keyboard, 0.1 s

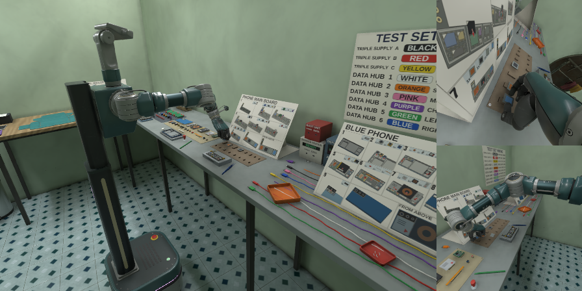R 11 542 1360, 4 100 -1, 53 -3 -85, 8, tips 18 30 106, 18 63 108, 6 44 68, -10 41 61, -21 41 55. Base. Camera 565, -2 39 92, 100 5 0

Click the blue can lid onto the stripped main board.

> a1 r4 s5 x3
